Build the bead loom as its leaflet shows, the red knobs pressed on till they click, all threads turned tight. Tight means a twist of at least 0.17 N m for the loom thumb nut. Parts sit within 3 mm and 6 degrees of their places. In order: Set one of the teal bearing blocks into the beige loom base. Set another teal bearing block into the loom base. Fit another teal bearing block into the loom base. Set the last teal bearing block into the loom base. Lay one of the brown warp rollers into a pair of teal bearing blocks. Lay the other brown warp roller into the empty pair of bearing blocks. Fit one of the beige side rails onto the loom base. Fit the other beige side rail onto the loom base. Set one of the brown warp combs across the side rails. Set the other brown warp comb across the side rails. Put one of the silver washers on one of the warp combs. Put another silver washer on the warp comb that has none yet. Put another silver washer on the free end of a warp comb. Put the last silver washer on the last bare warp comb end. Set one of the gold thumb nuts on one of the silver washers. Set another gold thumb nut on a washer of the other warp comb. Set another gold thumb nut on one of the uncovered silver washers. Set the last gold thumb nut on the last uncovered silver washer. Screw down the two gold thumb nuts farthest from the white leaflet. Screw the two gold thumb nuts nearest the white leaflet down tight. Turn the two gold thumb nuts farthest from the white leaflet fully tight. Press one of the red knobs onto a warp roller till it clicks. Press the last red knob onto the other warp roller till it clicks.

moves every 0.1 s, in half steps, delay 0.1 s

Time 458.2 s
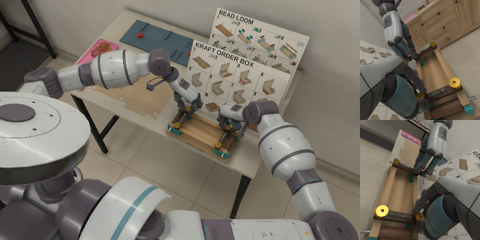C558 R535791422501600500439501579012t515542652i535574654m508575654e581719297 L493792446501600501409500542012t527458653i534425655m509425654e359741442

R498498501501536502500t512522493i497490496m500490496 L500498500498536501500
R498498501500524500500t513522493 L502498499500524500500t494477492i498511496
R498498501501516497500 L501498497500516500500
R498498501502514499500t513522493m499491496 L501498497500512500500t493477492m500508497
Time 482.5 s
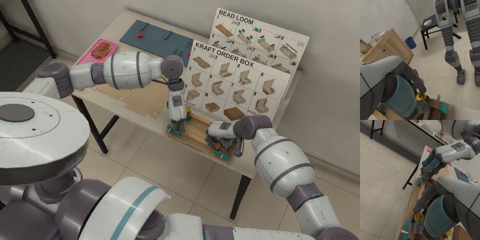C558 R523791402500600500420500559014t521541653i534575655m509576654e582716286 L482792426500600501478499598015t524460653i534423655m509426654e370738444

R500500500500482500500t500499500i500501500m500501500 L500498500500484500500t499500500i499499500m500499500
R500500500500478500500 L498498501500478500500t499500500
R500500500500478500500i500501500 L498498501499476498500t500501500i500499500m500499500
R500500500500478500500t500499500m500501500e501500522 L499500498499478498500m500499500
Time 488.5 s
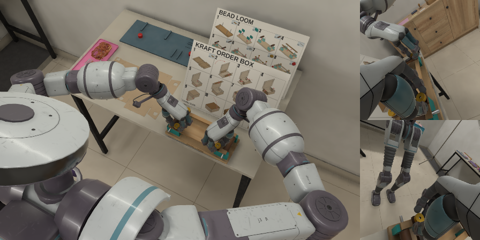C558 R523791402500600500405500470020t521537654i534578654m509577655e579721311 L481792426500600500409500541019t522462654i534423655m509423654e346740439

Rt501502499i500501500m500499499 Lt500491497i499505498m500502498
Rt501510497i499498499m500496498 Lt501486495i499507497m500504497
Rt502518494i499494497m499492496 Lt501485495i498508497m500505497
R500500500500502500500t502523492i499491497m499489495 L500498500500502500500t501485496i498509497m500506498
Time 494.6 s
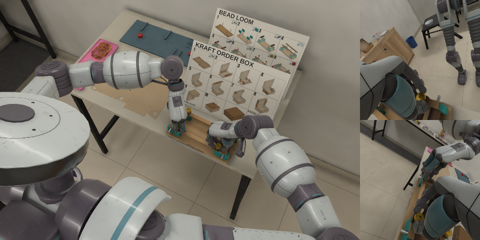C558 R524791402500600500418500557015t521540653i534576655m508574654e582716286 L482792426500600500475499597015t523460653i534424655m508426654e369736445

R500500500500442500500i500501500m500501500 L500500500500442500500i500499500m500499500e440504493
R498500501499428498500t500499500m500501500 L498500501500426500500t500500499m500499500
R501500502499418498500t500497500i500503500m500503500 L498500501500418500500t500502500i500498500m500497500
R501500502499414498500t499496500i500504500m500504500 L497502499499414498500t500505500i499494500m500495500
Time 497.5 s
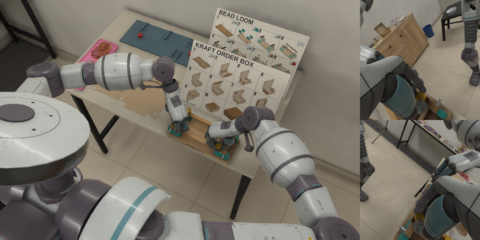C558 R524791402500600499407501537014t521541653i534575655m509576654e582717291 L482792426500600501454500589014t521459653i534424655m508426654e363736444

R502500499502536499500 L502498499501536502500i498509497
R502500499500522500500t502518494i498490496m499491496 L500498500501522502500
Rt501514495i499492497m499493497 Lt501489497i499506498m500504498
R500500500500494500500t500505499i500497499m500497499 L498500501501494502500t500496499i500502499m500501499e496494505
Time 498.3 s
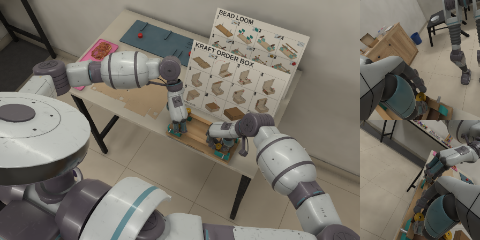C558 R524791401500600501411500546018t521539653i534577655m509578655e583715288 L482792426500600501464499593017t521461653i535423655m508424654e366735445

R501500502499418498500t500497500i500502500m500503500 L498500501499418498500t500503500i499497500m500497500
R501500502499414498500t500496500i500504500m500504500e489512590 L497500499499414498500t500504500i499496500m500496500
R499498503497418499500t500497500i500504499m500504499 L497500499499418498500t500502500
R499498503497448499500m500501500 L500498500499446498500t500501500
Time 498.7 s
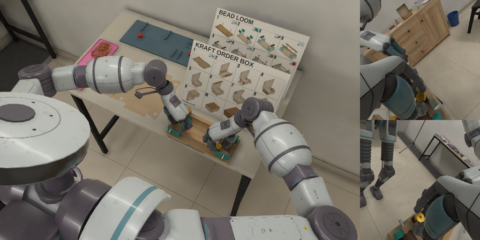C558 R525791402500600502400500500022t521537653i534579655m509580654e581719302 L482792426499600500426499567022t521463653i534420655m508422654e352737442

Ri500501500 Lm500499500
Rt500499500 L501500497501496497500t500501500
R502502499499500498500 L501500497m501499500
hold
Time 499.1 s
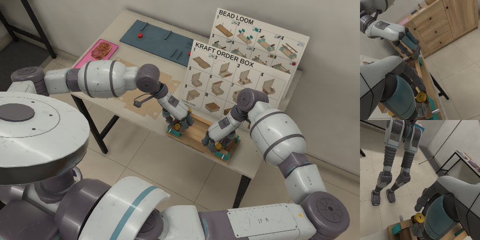C558 R524791402500600501405500470027t521535653i534582655m509582654e579720310 L482792426499600500409499541026t521465653i534418655m508419654e347738441

hold
hold
Rt500503500i500496500m500497500 Lt501497500i500504500m500503500
Rt500504500i500495500m500495500 Lt501496500i500506500m500504500
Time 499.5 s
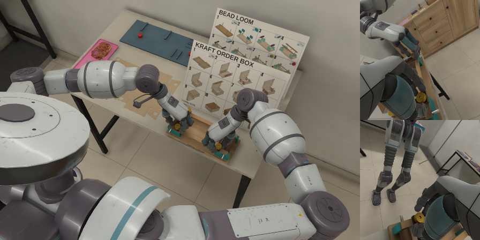C558 R524791402500600500405500470027t521534653i534582655m509582654e579720310 L482792425500600500409500541027t521466653i534418655m509419654e347738440

Ri500494500m500495500 Lt500496500i500506499m500504500
Rt500504500i500494500m500498500 Lt500497500i500503499m500504500
R500500500i500499500m500500499 Lt500501500i500500499m500504500
Rt500499500i500498499m500498499 Lt501495499i499504499m500502499
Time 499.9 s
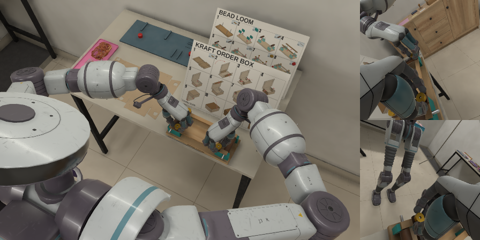C558 R524791402500600500405500470019t521538653i534576655m509578655e579720310 L482792425500600500409500541019t521462653i534422655m509423654e347738440

Rt501507498i499494498m499494498 Lt501489497i498507499m499504498
Rt502515495i498490497m499491497 Lt501488497
Rt502521493i498488496m499489496 Lt501487496i499508498m499505498
Rt502517495i498490497m500491497
R500498500500508500500t502513497i499492498m500494498 L503500501500506500500t501487496i499510497m500506497
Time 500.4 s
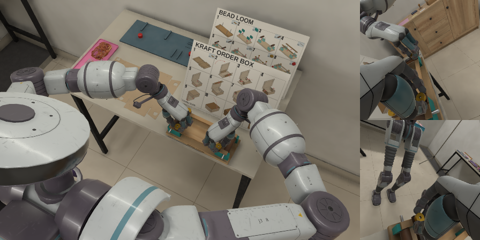C558 R524791402500600500405500470015t521540652i534575655m509576654e579720310 L482792425500600500409500541016t521460653i533423655m509424654e347738440

R502498499500522500500 L504500500500520500500m500506498
R502500499500534500500t502513496 L504500500500534500500
R502500499500544500500 L504500500500544500500t501484495i498510497e534488514
R502500499501548502500t502515495i498492497m500492497 L503500501500550500500t500482495i498511497m500506498
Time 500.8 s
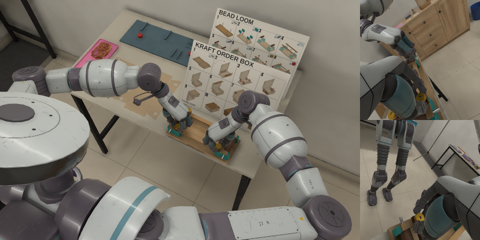C558 R524791402501600500401500483015t521540653i534574655m509576654e580720306 L482792425500600500414500552015t522460653i534424655m509426653e349738441

R502500499501550502500t502518494i498491496e509486448 L503500501500550500500t500479493i498511496m500506497
R502500499501548502500t503519494i498489496m499490496 L504500498501550502500t500480494i497513496
R502498499500548500500 L502500499501548502500
R499500498502546499500t503517495i498491497m500492497 L502500499501548502500m500505498
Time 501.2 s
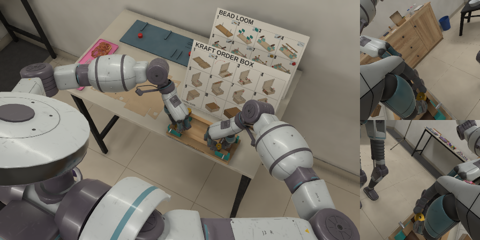C558 R524791402500600500401500517015t521540652i534574654m509576654e582718297 L482792426500600500437500577013t522459652i534424655m509427653e357736444

R499500498502544499500t503518494i497490496 L502500499500546500500
R499498498501542502500t503519493i497489496m500492496 L501500497500542500500t500488496i498511496m500503499
R500498500501538502500 L500500500501538502500t500486495
R500498500501530502500t503517495i498491497m500493497 L500500500501530502500t499487496e534488509
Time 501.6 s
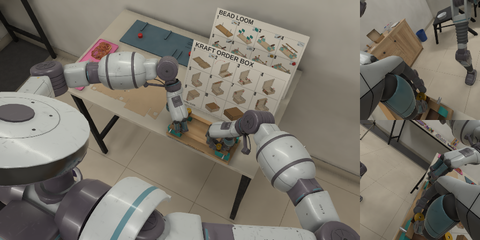C558 R524791401500600500412501547014t521540652i534575654m509575654e582716288 L482792426501600500464500593014t522459653i534423655m508427653e366736445

R500498500502516499500t503514496m500494498 Lt500484495i498512496m500504498
R500498500502500499500t501507498i499496499m500497499 L500500500500500500500t500492498i499506498m500502499
R500498500500488500500t500501500i500499500m500499500e501496511 L500500500500488500500t501500500i500500501m500500501
R500500500500472500500t500499500i500501500m500500499 L498500501500472500500t500501500i500499500m500499500
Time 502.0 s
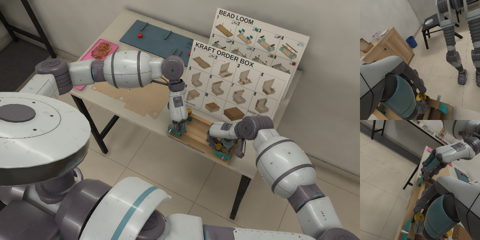C558 R524791401500600500418500557015t521540652i534575654m509576654e583715285 L483792426500600501476499597014t522459653i534423655m508427653e370734446

R501500502500452500500m500500499 L497500499500452500500m500499500
R500500500500432500500i500500499m500501499 L497502499500434500500t500500499i500499499m500499499
R499500503500420500500t500499500i500500499m500501500 L498500501500422500500t500501500m500499500
R499500503499416498500t500497499i500502499m500504500e489514587 L498500501500416500500t500503500i500496500m500496500
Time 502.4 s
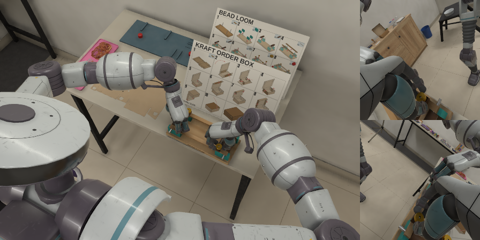C558 R525791401500600501404500530019t521538653i534577655m509577654e582717292 L482792425499600501448499585018t522462653i534421655m508425654e361736445

R499500503499414498500i499503500 L497500499499414498500t500504500
R499498503497432499500t500498500m500502500 L497500499498430496500t500502500
R498500501497464499500t500499501i500502501 L499500498m500498500
Rm500501500 L502498499501490497500t500500501i499501500m500498501
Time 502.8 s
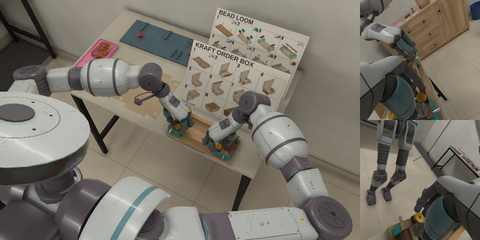C558 R524791402499600501403500474024t521536652i534580654m509581654e580720308 L482792425499600500410499544025t521465653i534418655m508421654e348738441

Rt501499501i500501500m500501501 Lt500501501
hold
R500500500 Lm501499500
Rt500502500i500499500m500499500 Lt500497500i500503500m501502500
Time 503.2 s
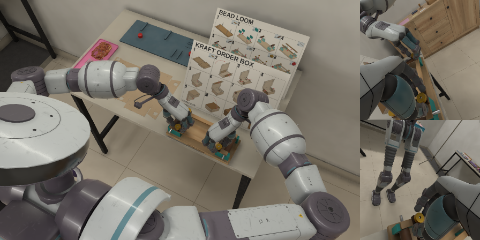C558 R525791402500600501405500470026t521535653i534581654m509582654e579720310 L483792425500600500408500540026t521465653i533418655m508419655e347738441

Rt500505500i500496500m500495500 Lt500494500i500506500m500505500
Rt500505500m500495500 Lt500494500i500506500m500505500
Rt500504500i500496500m500495500 Lt500495500i500503500m500506500
Rt500499500i500498500m500496500 Lt501493498i500504499m500502499
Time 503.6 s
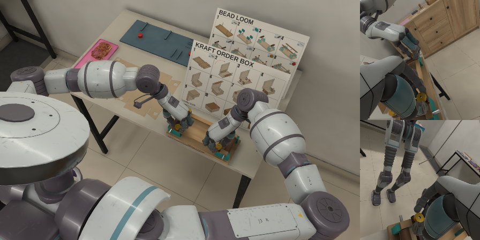C558 R524791402500600500405500470021t521537653i534579654m509579655e579720310 L482792425500600500409500540020t521462654i533422655m509422655e347738441

Rt501508498i499497499m500496498 Lt501485495i499508497m499505497
Rt502518494i498493497m499493496 Lt501484495
Rt502518494i499493497 L500500500i499508497
R500500500500502500500t502516495i499493498 L500500500500502500500t501485495i498509497
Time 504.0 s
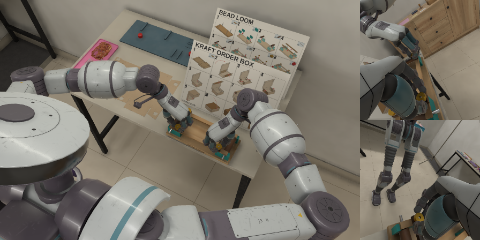C558 R524791402500600500405500470016t521540653i533577654m509575654e579720310 L482792425500600500408500540015t521460653i534423655m508426653e347738441

R501498497500514500500t502517495i499491498m500493497 L501500497500514500500t502482494i498510497m500505498
R502498495500528500500 L503498496500528500500t502480493i498511496m500506497e522488511
R502500495500540500500t502519494i498491497m500492497 L504498495500540500500t502478492i498513496m500507497
R503500496500546500500t503521493i498490497m500491497e510486451 L504498498500546500500
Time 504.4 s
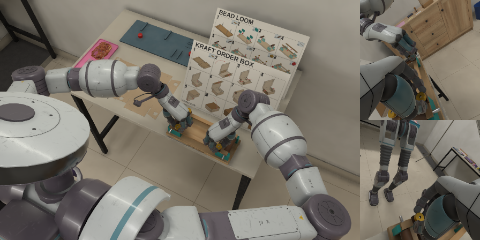C558 R525791402500600500402500479015t521540653i534576654m508575654e580720307 L482792425500600500413500549014t522459653i534423655m508426653e349737442

R502500499500550500500t503522492m500490496 L504498498500550500500
R500498500500550500500 L502498499501550502500
R500500500501550502500t503522493 L502498499501550502500
R500500500503548501500 L500498500501548502500
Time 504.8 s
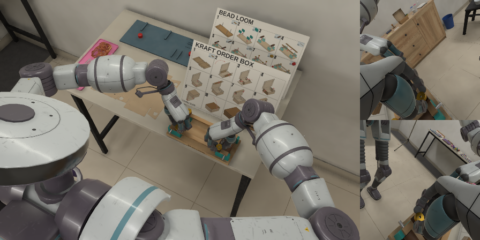C558 R525791401501600499401501513015t521541652i534576654m509575654e582718298 L483792425500600500433500575014t523459653i534422655m508427653e356736444

R500500500502544499500 L499498498500546500500t501482494m500502499
R500500500502542499500 L502498499500544500500t501480493i497516495m500503499e546488510
R500500500501540502500 L500500500501540502500
R500500500501536502500 L500498500501536502500t500480493
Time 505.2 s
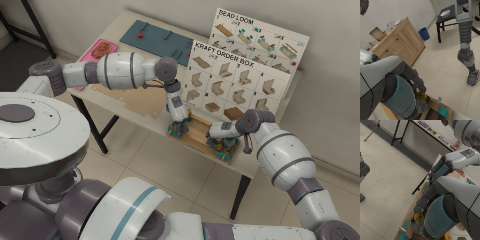C558 R525791401501600500410501543015t520541653i534576654m509575654e582716289 L483792425501600500461500592012t523458652i534422655m508428652e365735445

R500500500502522499500 L500498500501522502500t499480493
R500500500502508499500t504517495i498492497m499492497 Lt499485495i498512496m500502499
R500500500500494500500t501506499i499497499m500497499 L498500501500494500500t500495499i500504499m500501500
R500500500500484500500t500499500i500501500m501500500e501498515 L498500501500484500500t500501500i501500500m500499500
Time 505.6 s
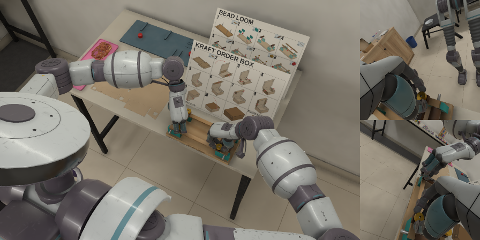C558 R525791401500600500419500558015t520541653i534576654m509576654e583715285 L483792425500600501476499597013t523458652i533421655m508429653e370734446

R500500500500478500500m500501500 L497500499500480500500i500499500
R500500500500476500500i500501500 L500500500500478500500t500501500m500499500
R500500500500476500500t500500499m500501500 L500500500500478500500i499499500m500499500
R500500500500478500500t500497500i500502500m500503500 L500500500500476500500t500503500i499498500m500497500
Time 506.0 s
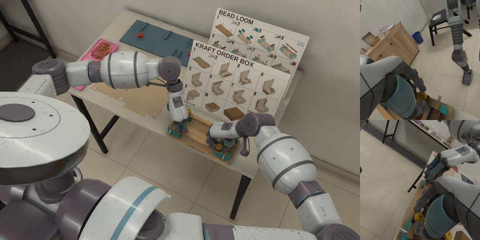C558 R525791401500600500412500547019t520539653i534578655m509577654e583715288 L483792425500600501464499593016t523460653i534419656m508427653e367735446

R500500500500478500500t500496500i500504500m500504500 L498500501500476500500t500504500i499496500m500495500
R500500500499474498500i500503500m500504499 L497500499500474500500m500496500
R501500502499452498500i500501500m500502500 L497500499500454500500t499502500i500500499m500496500e453500493
R501500502500430500500t501499500 L498500501500430500500t499501500i501502499m501497501
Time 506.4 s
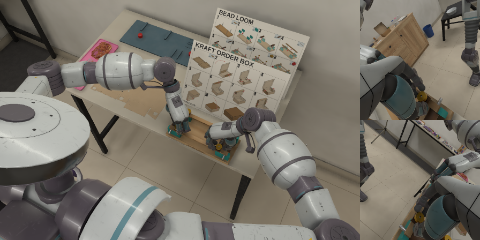C558 R525791401500600501405500531026t520535653i534581655m509581654e582717292 L483792425499600501449499586024t523464653i533415656m508423653e362735445

R499500503500416500500e489512585 L498500501499416498500t499501500i501502499m501497501
R496500502497420499500 L497502499499420498500
R499498503497448499500 L499500498499448498500t499501501i500501500
R501498502497478499500t501500501 L502496499501478497500
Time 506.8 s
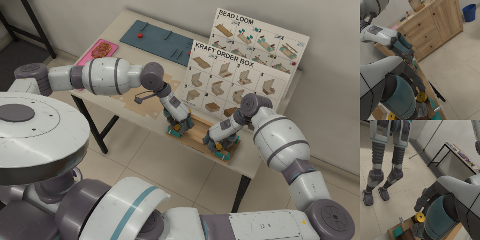C558 R525791401500600502401500485027t521535653i534581654m509582654e580719306 L482792425498600500416499554026t522464653i534417654m509419654e350736442

R504502498499496498500i499500500
Lm500499501
Rt500502500i500498500m500498500 Lt500497500i500502500m500500501
Rt500505500i500495500m500495500 Lt500494499i500505500m500504500
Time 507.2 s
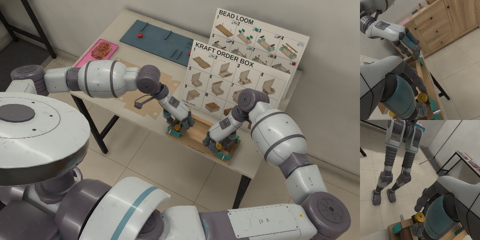C558 R525791401500600501405500470027t521535654i533581654m509582654e579720309 L483792425499600500408499540027t521465654i534418655m509419654e347737441

R498500501t500506500m500495500 Lt500494500i500505500m500505500
Rt500505500i500495500m500498500 Lt500499500i500505500m500505500
Rt500502499i500499499m500499499 Li500501500m500505500
Rt501511496i499495498m500494497 L500502500t501490497i499505498m500503498
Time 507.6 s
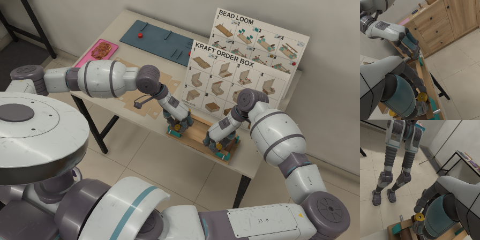C558 R525791402500600501405500470018t521539654i534577655m509578655e579720309 L482792425500600500408500540019t521462654i534422655m509423655e347737441

Rt502521493i498490497m499489496 Lt502479493i498509496m499506496
Rt503524491i498487496m499488495 Lt503472490i498513496m499508495
R500498500500502500500 L502498499500502500500
R501500497500514500500t503524491m500488495 L503498496500514500500t504476492i498514496m500506498
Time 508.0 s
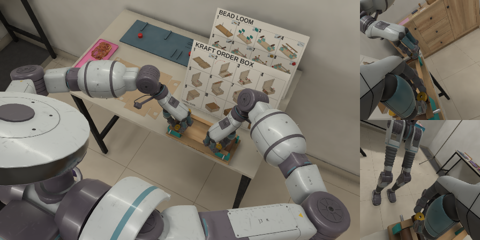C558 R525791402500600501405500470015t521542652i534576654m509577654e579720309 L482792425500600500408500540013t520459652i534422654m508428652e347737441

R500500496500528500500i498487496 L503500494500528500500
R500498496500540500500 L503500494500540500500
R501498497500546500500 L503500496500546500500i497515495
R501498497500550500500e510486450 L503500496500550500500
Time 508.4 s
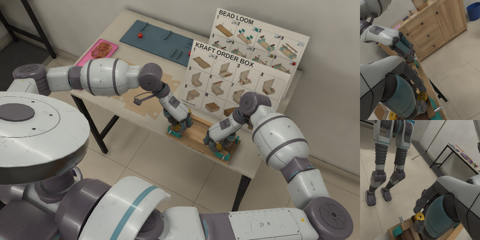C558 R525791401500600500401500486014t520542652i535575654m509577654e580719305 L482792425500600500416500555012t521459653i534422655m508430651e350736442

R499500498501550502500 L501500497500550500500
R500498500503548501500 L501498497501550502500m500502499e548488513
R500498500503546501500 L502500499501548502500
R500500500500544500500t506524492 L502500499501546502500
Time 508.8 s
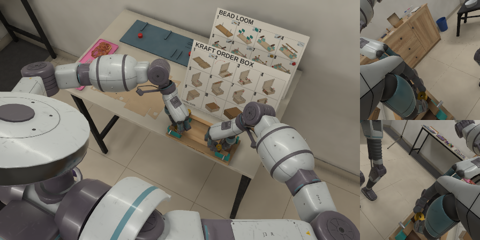C558 R525791401500600500402500521013t519542652i535575654m509576654e582717295 L483792425500600501439500580012t523458653i533421655m508431651e358735444

R498500501500542500500 L502500499498542501500
R498498501502530499500 L502500499498532501500t498477491i498517494m500501500
R498498501503520501500 L500498500501520502500
R498498501501514502500t508524491 L499498498501514502500
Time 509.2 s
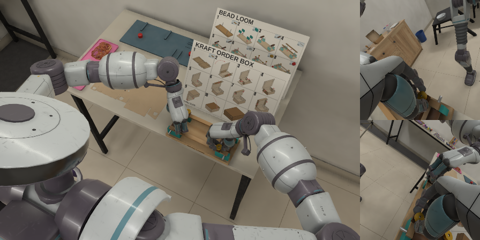C558 R525791401501600500412501547013t519542652i535575654m509576654e582715288 L483792425500600500464500593011t525458653i534421655m508432651e366734446

R498500501500512500500 L499498498500514500500
R500500500500512500500 L501500497500514500500t497478492i497518494
R500498500500512500500 L502500499500512500500
L502498499500508500500
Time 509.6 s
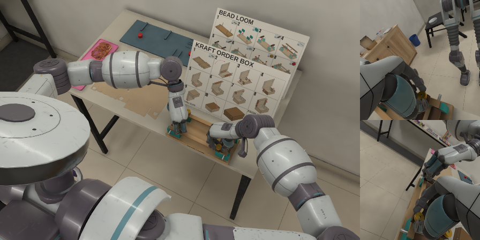C558 R525791401500600500416500554013t521542653i535575654m509575653e583715286 L483792425500600500472500596011t525457652i534420655m508431651e369734446

Ri496487495m499490496
Lt497478492m501500500
hold
R500500500502502499500 L499500498
